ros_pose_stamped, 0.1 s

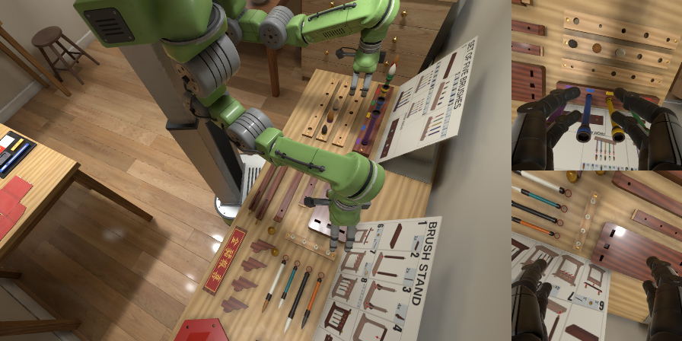R 383 -447 178, 0 0 -100, 0 100 0, 126, tips 18 -74 147, 18 74 147, -18 74 147, -18 -74 147. L 488 13 200, 1 1 -100, 26 97 1, 43, tips 19 29 147, 18 -29 146, -18 -29 147, -18 29 147. Base. Camera 279 -664 866, -16 47 -87, 99 7 -15
right_pose: {position: {x: 0.3831, y: -0.4465, z: 0.1784}, orientation: {x: 0.000, y: -1.000, z: 0.000, w: 0.001}}
right_gripper: {position: 0.1261}
right_thumb: {thumb_x: 0.0184, thumb_y: -0.0739, thumb_z: 0.1467}
right_index: {index_x: 0.0184, index_y: 0.0737, index_z: 0.1467}
right_middle: {middle_x: -0.0184, middle_y: 0.0737, middle_z: 0.1467}
right_ring: {ring_x: -0.0184, ring_y: -0.0737, ring_z: 0.1467}
left_pose: {position: {x: 0.4878, y: 0.0129, z: 0.1997}, orientation: {x: 0.129, y: 0.992, z: 0.005, w: 0.007}}
left_gripper: {position: 0.0427}
left_thumb: {thumb_x: 0.0188, thumb_y: 0.0292, thumb_z: 0.1466}
left_index: {index_x: 0.0184, index_y: -0.0294, index_z: 0.1461}
left_middle: {middle_x: -0.0184, middle_y: -0.0293, middle_z: 0.1468}
left_ring: {ring_x: -0.0184, ring_y: 0.0289, ring_z: 0.1466}
base: {forward: 0.0000, left: 0.0000, turn_left: 0.000}

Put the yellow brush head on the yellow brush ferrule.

right_pose: {position: {x: 0.3825, y: -0.4463, z: 0.1779}, orientation: {x: 0.000, y: -1.000, z: 0.000, w: 0.001}}
right_index: {index_x: 0.0184, index_y: 0.0736, index_z: 0.1467}
right_middle: {middle_x: -0.0184, middle_y: 0.0736, middle_z: 0.1467}
right_ring: {ring_x: -0.0184, ring_y: -0.0736, ring_z: 0.1467}
left_pose: {position: {x: 0.4487, y: -0.0075, z: 0.1682}, orientation: {x: 0.105, y: 0.994, z: 0.002, w: 0.000}}
left_gripper: {position: 0.0434}
left_index: {index_x: 0.0184, index_y: -0.0295, index_z: 0.1460}
left_middle: {middle_x: -0.0184, middle_y: -0.0292, middle_z: 0.1469}
left_ring: {ring_x: -0.0184, ring_y: 0.0288, ring_z: 0.1466}
